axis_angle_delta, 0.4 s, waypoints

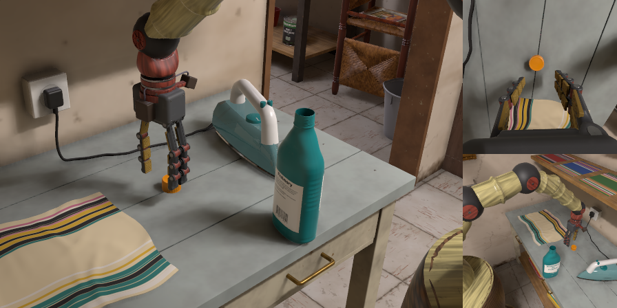R 579 -463 63, 0 1 -100, -83 56 1, 70. Camera 397 542 699, 4 -86 -51, -100 -6 3

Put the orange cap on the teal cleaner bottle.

position: 0.3 -0.5 -0.1; rotation: -0.81 -0.08 0.58 1.0
